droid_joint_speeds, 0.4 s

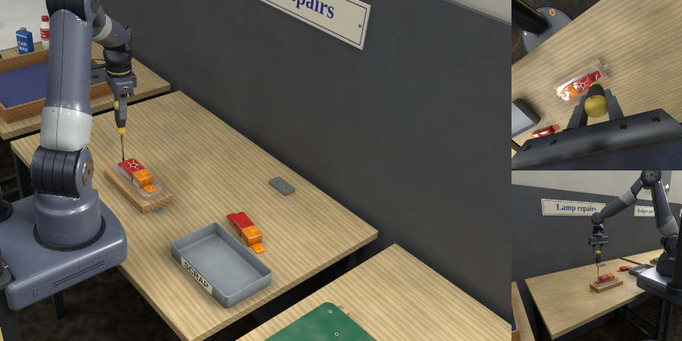R joints -43 29 93 0 58 56, 367 290 231, 0 0 -100, 23 97 0, 31. Torso joints 589. Base. Camera -383 -1091 1136, 56 60 -57, 76 -64 8

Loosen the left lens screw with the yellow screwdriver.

[0.01, -0.01, 0.01, 0.01, -0.02, 2.03, 0.80, 0.000, 0.000, 0.000, 0.000]
